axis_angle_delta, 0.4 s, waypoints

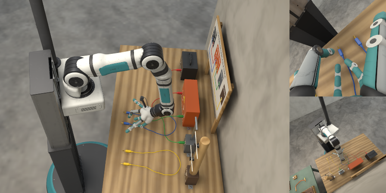R 331 -14 68, -70 30 -65, 60 -25 -76, 40, tips 0 -28 147, 113 -37 129, 16 23 147, -16 23 147, -112 -36 130. Base. Camera 84 -1006 1600, 18 59 -79, 97 -24 5

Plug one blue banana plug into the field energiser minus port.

position: -3.1 1.4 -3.2; rotation: -0.51 -0.46 -0.73 0.6; gripper: 4.0; thumb: 0.0 0.1 0.0; index: 0.0 0.0 0.0; middle: -0.1 -0.1 0.0; ring: 0.0 -0.1 0.0; little: -0.2 -0.1 -0.2
